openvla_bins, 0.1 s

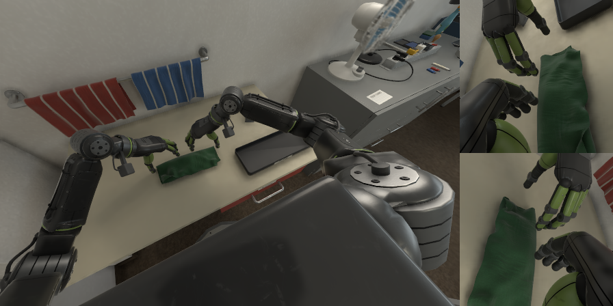R -98 -25 598, -1 56 83, -100 8 -6, 83, tips 15 -3 124, 21 96 126, 4 95 126, -13 95 123, -28 95 107. L -239 31 562, 2 55 84, -70 61 -38, 84, tips 15 3 125, 21 -98 126, 4 -95 126, -13 -95 123, -28 -94 107. Base. Head -26 57. Camera 1348, 0 -54 -84

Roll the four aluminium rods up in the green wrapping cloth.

128 129 127 124 133 138 255 128 128 128 128 130 127 128 130 128 128 130 128 128 129 127 129 128 127 126 125 117 255 128 129 128 128 128 128 128 127 128 128 126 128 128 128 128 128 128 128 128 128
